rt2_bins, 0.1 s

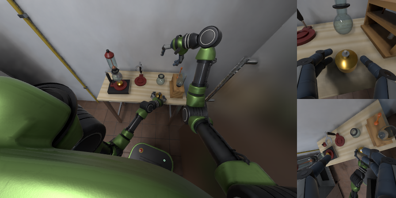R 627 93 372, 26 38 -89, -2 -92 -40, 76, tips 0 -47 146, 12 46 147, -12 46 147. L 583 111 25, 87 15 -48, 9 -99 -15, 68, tips 0 43 145, 12 -42 147, -12 -42 147. Camera 98 25 751, 49 19 -85, 36 -93 0

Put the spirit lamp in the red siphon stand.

0 128 128 128 128 128 128 100 128 128 128 128 128 128 128 128 128 128 128 128 128 128 128 138 128 128 128 128 128 128 128 128 128
